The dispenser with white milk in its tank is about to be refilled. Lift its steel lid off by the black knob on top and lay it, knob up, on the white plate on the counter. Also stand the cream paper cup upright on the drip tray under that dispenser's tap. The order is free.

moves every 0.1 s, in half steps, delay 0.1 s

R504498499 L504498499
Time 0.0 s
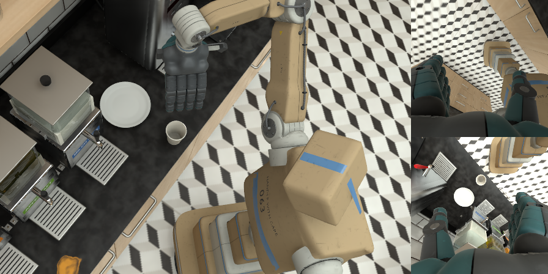C568 R533811409500600501517501401157t500404681i543593684m514593684r486593684l457593684e606763444 L576812222501600500482500598157t500597680i543407683m514407683r486407683l457407683e657750204

hold
R500504497498500501500 L503498498
R491514491494500502500
R482524485490500502500
R476534480488500504500
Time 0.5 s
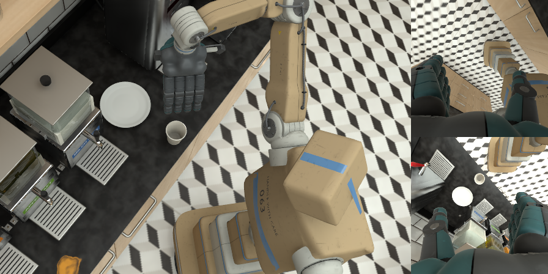C568 R530816406499600495517495402157t500404681i543593684m514593684r486593684l457593684e604764445 L576812222501600500482500598157t500597680i543407683m514407683r486407683l457407683e657749205

R472546474483500504500
R467552467480500507500
R462560460474500508500
R461566454470504509500
R460570450467506509500
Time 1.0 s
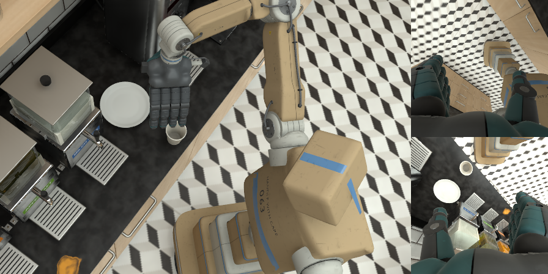C568 R520831397495597476516477404157t500404681i543593684m514593684r486593684l457593684e597774451 L576812222501600500482500598157t500597680i543407683m514407683r486407683l457407683e657750204

R458574444465508510500e478548521
R459572441463512509500e481554521
R460570440458516510500e484574529
R461566442456520511500e487584531
R464562445454524511500
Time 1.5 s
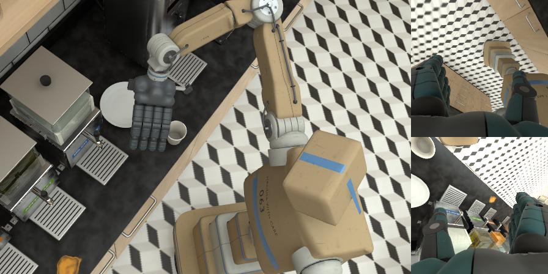C568 R507853379481579442506441419157t500404681i543593684m514593684r486593684l457593684e593791457 L576812222501600500482500598157t500597680i543407683m514407683r486407683l457407683e657750204

R467556453454528511500
R470550460451534510500
R472540471451540510500
R476530480451544507500
R479520491449546504500
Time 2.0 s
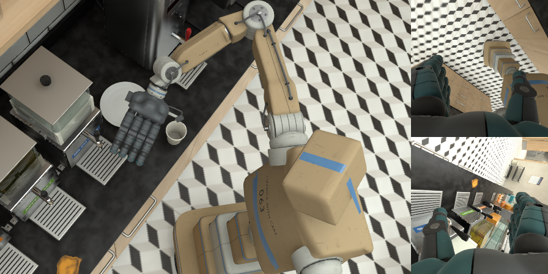C568 R499864371455549425490414450157t500404681i543593684m514593684r486593684l457593684e598815463 L576812222501600500482500598157t500597680i543407683m514407683r486407683l457407683e657750204

R482510503445550502500
R487504516446552499500
R491502533447554498500
R496506547449554494500
R503512559453554492500
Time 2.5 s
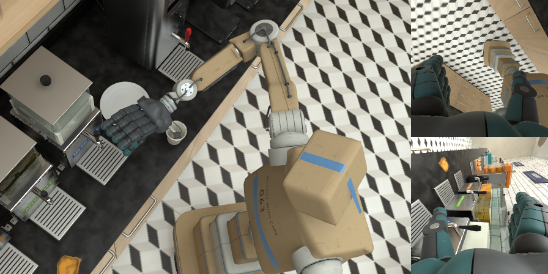C568 R493867377421515441477403507157t500404681i543593684m514593684r486593684l457593684e613841462 L576812222501600500482500598157t500597680i543407683m514407683r486407683l457407683e657749205

R511518571455554492500
R519524575461554493500
R527528576466552490500
R533534575468548489500
R537536570473544490500
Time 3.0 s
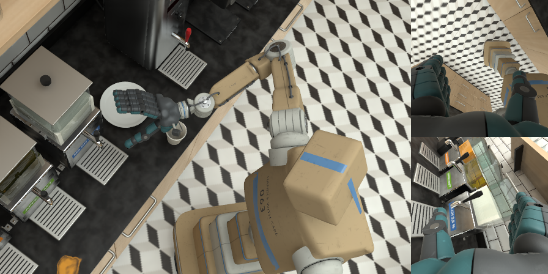C568 R499876401401509486485418555157t500404681i543593684m514593684r486593684l457593684e631857454 L576812222501600500482500598157t500597680i543407683m514407683r486407683l457407683e657749205

R539534566476540490500
R540532557479536491500
R538528547484532492500
R535524536487526492500
R530518528491520494500
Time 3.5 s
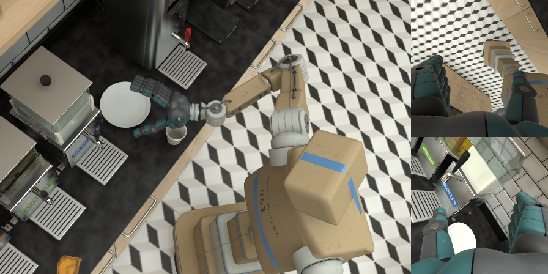C568 R509885415402517514498429571157t500404681i543593684m514593684r486593684l457593684e643864447 L576812222501600500482500598157t500597680i543407683m514407683r486407683l457407683e656749205

R521512519493514497500
R512504511496508498500
R505500504
hold
hold
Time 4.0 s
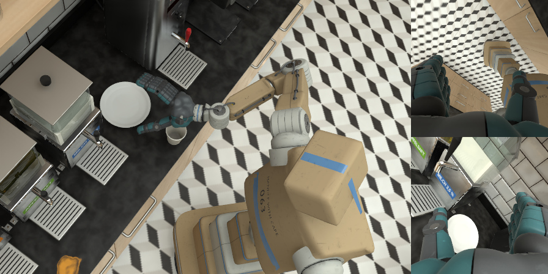C568 R511886417404519519500431573157t500404681i543593684m514593684r486593684l457593684e646865445 L576812222501600500482500598157t500597680i543407683m514407683r486407683l457407683e656749205

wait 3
R504496499
R504494499
R504494499
hold
hold
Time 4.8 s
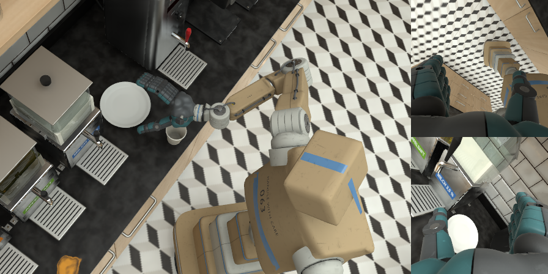C568 R511886417404519518500431573157t500404681i543593684m514593684r486593684l457593684e646865446 L576812222501600500482500598157t500597680i543407683m514407683r486407683l457407683e656749205

R509502499496500501500
R516510498491500501500
R522518497486502500500
R524524495482504498500
R530530494476504497500
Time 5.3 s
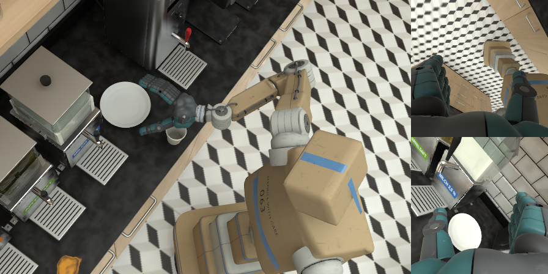C568 R514889416404520518501438578157t500404681i543593684m514593684r486593684l457593684e651867442 L576812222501600500482500598157t500597680i543407683m514407683r486407683l457407683e656749205

R536536492473504497500
R541538488470506496500
R542538487468506496500
R542538487467506494500
R544538489468506493500
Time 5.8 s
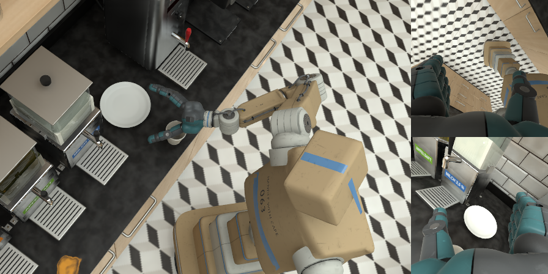C568 R524900414406528517505461592157t500404681i543593684m514593684r486593684l457593684e664869431 L576812221501600500482500598157t500597680i543407683m514407683r486407683l457407683e656749205

R545536488468506493500
R545534488469506495500
R539528490472506495500
R535524490477504495500
R530516491479504495500
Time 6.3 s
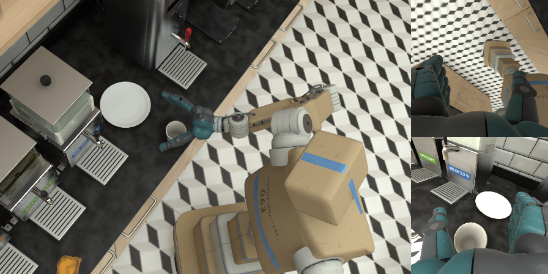C568 R536910411408537514510488599157t500404681i543593684m514593684r486593684l457593684e674868423 L576812221501600500482500598157t500597680i543407683m514407683r486407683l457407683e656749205

R524512493482504495500
R518506495489502495500
R512502496492500496500
R506500498
hold
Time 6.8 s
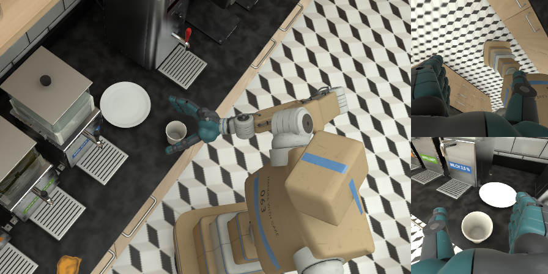C568 R541913409410542511512500599157t500404681i543593684m514593684r486593684l457593684e677865422 L576812221501600500482500598157t500597680i543407683m514407683r486407683l457407683e656749205

hold
hold
hold
R501500502
hold
hold
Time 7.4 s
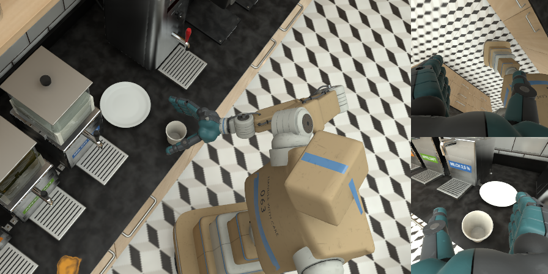C568 R541913409410542511512500599157t500404681i543593684m514593684r486593684l457593684e677865422 L576812221501600500482500598157t500597680i543407683m514407683r486407683l457407683e656749205

R501498502
hold
hold
R506510498t500505500i500495500m500495500r500495500l500495500
R510524498t500511500i500489500m500489500r500489500l500489500
R514532495t500511500i500488500m500488500r500488500l500488500
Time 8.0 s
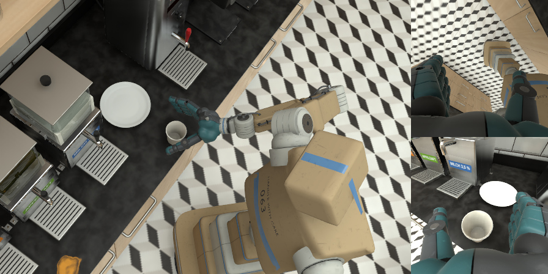C568 R541915409410543511512500599157t500406681i543590684m514590684r486590684l457590684e678867418 L576812221501600500482500598157t500597680i543407683m514407683r486407683l457407683e656749205

R515532497t500510499i500489499m500489499r500489499l500489499
R513526498t500509499i500489500m500489500r500489500l500489500
R512520499t500510499i500489500m500489500r500489500l500489500
R507516500t500510499i500488500m500488500r500488500l500488500
R506510501t500511500i500489500m500489500r500489500l500489500
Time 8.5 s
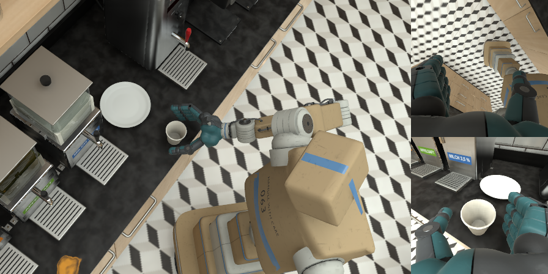C568 R544923408410542511512500599122t500423681i543571684m514571684r486571684l457571684e681870410 L576812221501600500482500598157t500597680i543407683m514407683r486407683l457407683e656749205

Rt500511500i500489500m500489500r500489500l500489500
Rt500512500i500488500m500488500r500488500l500488500
Rt500511500i500489500m500489500r500489500l500489500
Rt500511500i500489500m500489500r500489500l500489500
Rt500511500i500488500m500488500r500488500l500488500
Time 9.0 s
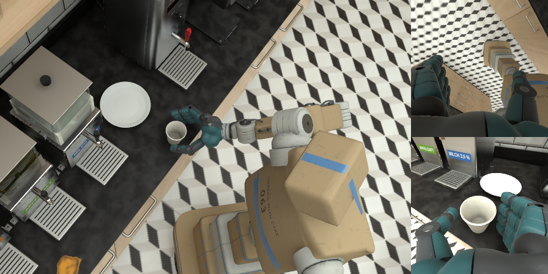C568 R545924408410542511512500599095t500435681i543556684m514556684r486556684l457556684e681870410 L576812221501600500482500598157t500597680i543407683m514407683r486407683l457407683e656749205

Rt500511500i500488500m500488500r500488500l500488500
Rt500511500i500495500m500495500r500495500l500495500
Rt500512500i500495500m500495500r500495500l500495500
Rt500502500i500498500m500498500r500498500l500498500
Rt500504499i500496499m500496499r500496499l500496499
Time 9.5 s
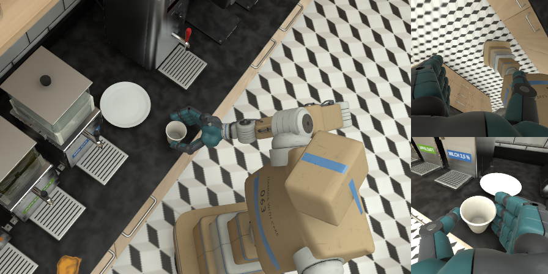C568 R545924408410542511512500599070t500449681i543545684m514545684r486545684l457545684e681870410 L576812221501600500482500598157t500597680i543407683m514407683r486407683l457407683e656749205

Rt500506499i500495499m500495499r500495499l500495499
Rt500508499i500495499r500495499l500495499
Rt500509499i500494500m500495500r500494500l500494500
hold
R501490502t500509499m500495500
R500478500i500495499l500495499
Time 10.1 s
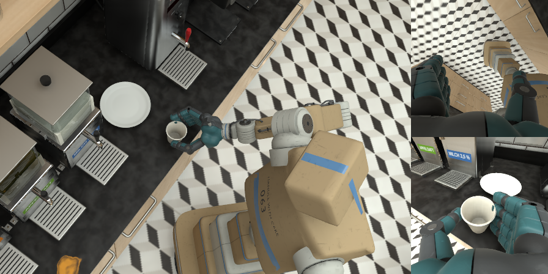C568 R545924408410542511512500599064t500450680i543540684m514540684r486540684l457540684e681869410 L576812221501600500482500598157t500597680i543407683m514407683r486407683l457407683e656749205

R493466497t500507499i500496499m500497499l500496499
R484460492500502500500t500505500i500497500m500498500r500498500l500497500
R463464479t500503500i500498500m500499500l500498500
R445476470t500502500i500499500r500499500l500499500
R437488466501502502500t500501500m500500499
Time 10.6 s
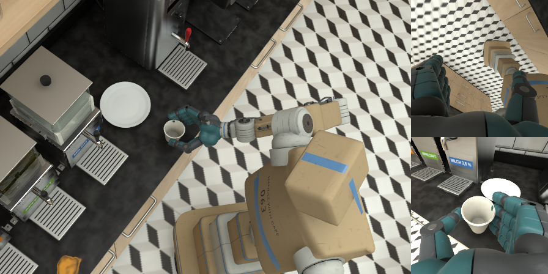C568 R539915405410543512513500599063t500451680i543540684m514540684r486540684l457540684e676875410 L577812221501600500482500598157t500597680i543407683m514407683r486407683l457407683e656749205

R439494465
R449496470t500500501
R458496476
R470498482497500500500t500501500
R479498488t500504499
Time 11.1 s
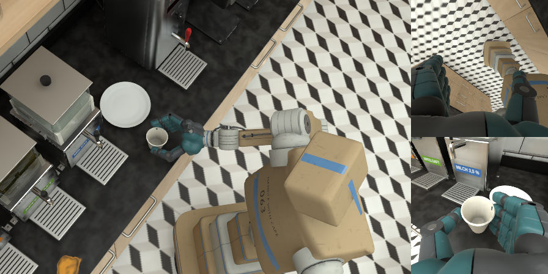C568 R524915396410542513514499599065t500449681i543539683m514539683r486539683l457539683e664890397 L576812221501600500482500598157t500597680i543407683m514407683r486407683l457407683e656749205

R489498495500500500500t500507499i500498500m500499500r500498500l500498500
R497496500t500507499
Rt500506500i500497500r500497500l500497500
Rt500504500
Rt500502500i500498500r500498500l500498500
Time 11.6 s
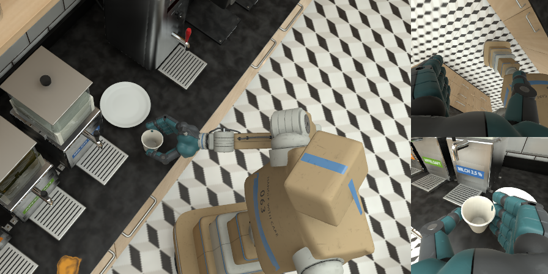C568 R522914395410542513514500599063t500451680i543539684m514540684r486539684l457539684e663892396 L576812221501600500482500598157t500597680i543407683m514407683r486407683l457407683e656749205

hold
R502498503t500501500i500499500l500499500
R503498505
Rt500501500m500501500
Rt500501500m500499500r500499500
R501498502
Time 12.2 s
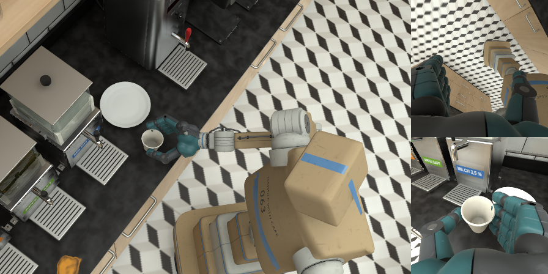C568 R522914395410542513514500599064t500450680i543539684m514539684r486539684l457539684e663891396 L576812221501600500482500598157t500597680i543407683m514407683r486407683l457407683e656749205

Rt500501500
R496498498
R485498493
R472498485t500502500
R459496477500502500500
R446496469t500503500
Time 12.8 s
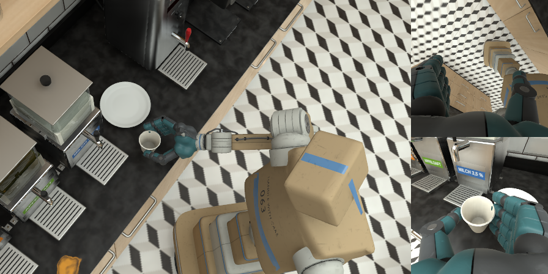C568 R517915393410542513515500599064t500450680i543539684m514539684r486539684l457539684e656896391 L576812221501600500482500598157t500597680i543407683m514407683r486407683l457407683e656749205

R436496465
R426494461500502500500
R418494460
R416496464
R417498476498502501500
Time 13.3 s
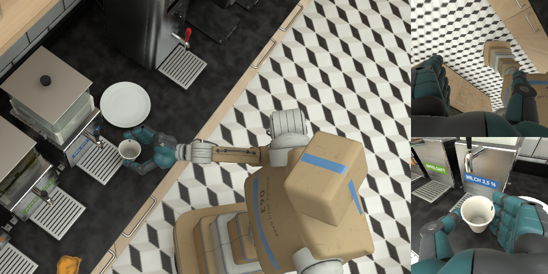C568 R497914382411542515516499599064t500450681i543539684m514539684r486539684l457539684e633905379 L576812221501600500482500598157t500597680i543407683m514407683r486407683l457407683e657749205

R427502493
R436504511t500502500
R451510520500500500500
R467518519
R484520512
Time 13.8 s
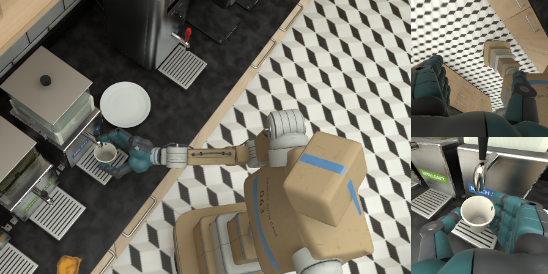C568 R478917382411542516517500598064t500450681i543539684m514539684r486539684l457539684e616907386 L576812221501600500482500598157t500597680i543407683m514407683r486407683l457407683e657750204

R496518505
R502510503t500503500
hold
R502500503r500498500
hold
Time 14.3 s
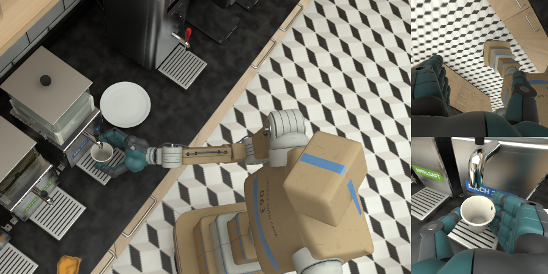C568 R477920383411542516517500598064t500450681i543539684m514539684r486539684l457539684e616906386 L576812221501600500482500598157t500597680i543407683m514407683r486407683l457407683e657750204

Rt500502500
Rt500501500m500500499r500499500
Rt500501500i500501500m500501500r500501500l500501500
Rt500499500
Rt500498500i500502500m500502500r500502500l500502500
Rt500497500i500503500m500503500r500503500l500503500
Rt500496500i500504500m500504500r500504500l500504500
Rt500491500i500512500m500512500r500512500l500512500
Rt500490500i500513500m500513500r500513500l500513500
Rt500493500m500511500
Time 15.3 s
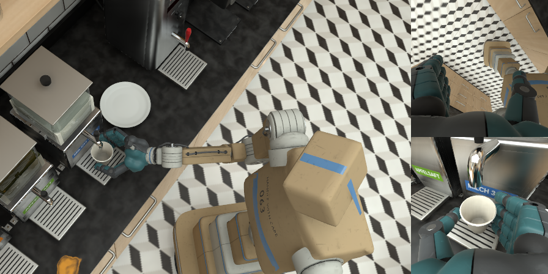C568 R477921383411542516517500598081t500443681i543550684m514550684r486550684l457550684e616906386 L576812221501600500482500598157t500597680i543407683m514407683r486407683l457407683e657750204

Rt500498500
hold
hold
R510496500
R522494497
R540492494
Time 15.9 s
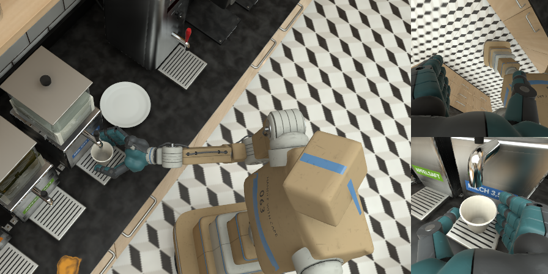C568 R478920382411542516517500598089t500441681i543555684m514555684r486555684l457555684e618907385 L576812221501600500482500598157t500597680i543407683m514407683r486407683l457407683e657750204

R557490491
R566476493502502499500
R561454496504502499500
R540428501509504499500
R511408509512506499500
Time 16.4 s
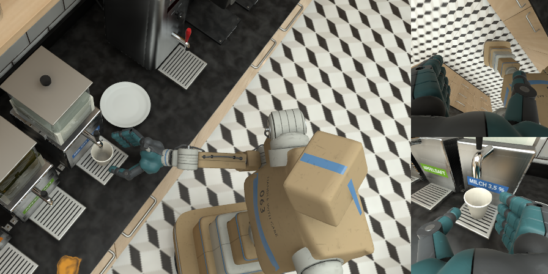C568 R493913381411542518519497598089t500441681i543555684m514555684r486555684l457555684e631906374 L576812221501600500482500598157t500597680i543407683m514407683r486407683l457407683e657749205

R486394512512506499500
R478390513513504498500
R477390509515504497500
R475388503513502498500
R473388497513500498500
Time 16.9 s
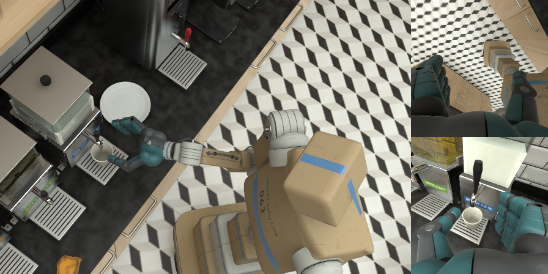C568 R489885383413541527522485596089t500441681i543555684m514555684r486555684l457555684e609907376 L576812221501600500482500598157t500597680i543407683m514407683r486407683l457407683e657749205

R471390494512496496500
R469390490512494496500
R469394490513490498500
R469394490513488498500
R469396490513486498500
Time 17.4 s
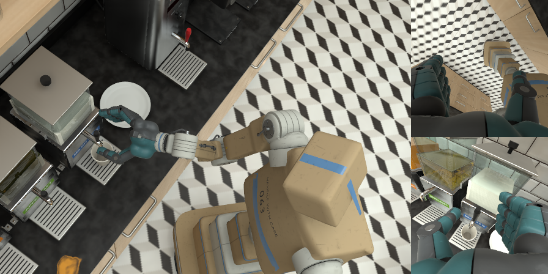C568 R480853379412540525515472595089t500441681i543555684m514555684r486555684l457555684e573896387 L576812221501600500482500598157t500597680i543407683m514407683r486407683l457407683e657750204

R464396491515482497500
R462396495518478495500
R459402504519476489500
R457418516520476483500
R456436528517478478500
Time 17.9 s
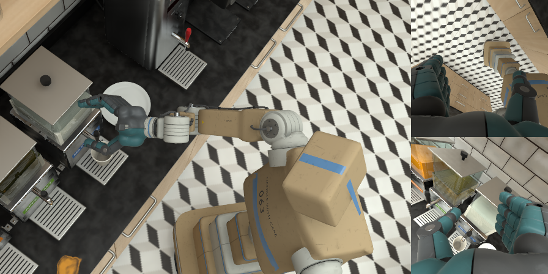C568 R469830378411543517496457590089t500441681i543555684m514555684r486555684l457555684e546866409 L576812221501600500482500598157t500597680i543407683m514407683r486407683l457407683e657750204

R456454541512480472500
R455466551507480468500
R454476559503482466500
R451482566501484467500
R446486570500486468500
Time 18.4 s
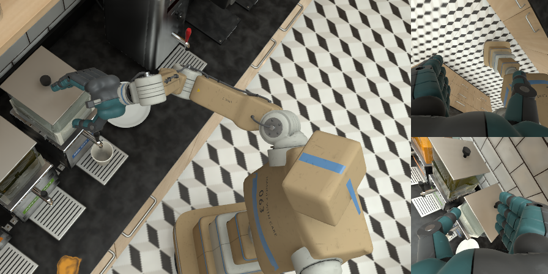C568 R456820390425566507467454583089t500441681i543555684m514555684r486555684l457555684e541838424 L576812222501600500482500598157t500597680i543407683m514407683r486407683l457407683e657750204

R448492566499486471500
R450496557499486474500
R453498545501486477500
R460502530502488482500
R466504521501492487500
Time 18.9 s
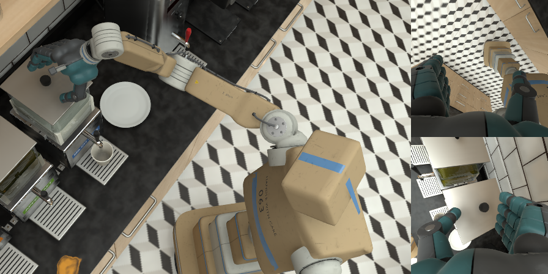C568 R442819406446584497445467576089t500441681i543555684m514555684r486555684l457555684e533822417 L576812222501600500482500598157t500597680i543407683m514407683r486407683l457407683e657750204

R472502515501496492500
R481502508502498496500
R493502500502500499500
hold
hold
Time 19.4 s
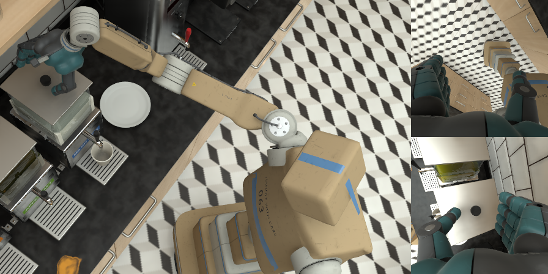C568 R437820409452588495440471574089t500441681i543555684m514555684r486555684l457555684e530816413 L576812222501600500482500598157t500597680i543407683m514407683r486407683l457407683e657750204

hold
hold
hold
R504498495
hold
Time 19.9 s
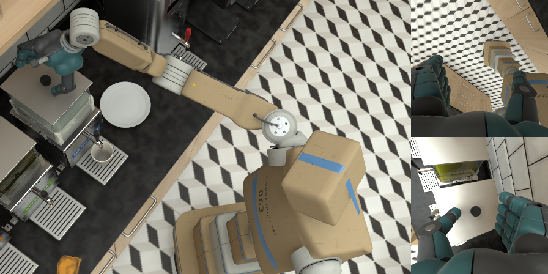C568 R437820409452587495440471574089t500441681i543555684m514555684r486555684l457555684e530817413 L576812222501600500482500598157t500597680i543407683m514407683r486407683l457407683e657750204

hold
hold
R502506499t500504500i500495500m500495500r500495500l500495500
R499518498t500510500i500490500m500490500r500490500l500490500
R499526498t500511500i500488500m500488500r500488500l500488500
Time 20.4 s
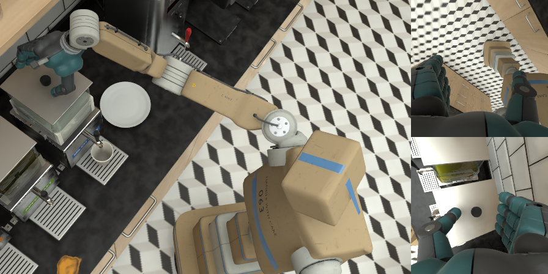C568 R436822409452588496440471574082t500443681i543551684m514551684r486551684l457551684e531818413 L576812222501600500482500598157t500597680i543407683m514407683r486407683l457407683e657750204

R499528498t500511500i500488500m500488500r500488500l500488500
R499526498t500512500i500488500m500488500r500488500l500488500
R502524499t500512500i500488500m500488500r500488500l500488500
R503516498t500512500i500487500m500487500r500487500l500487500
R504512499t500513500i500487500m500487500r500487500l500487500
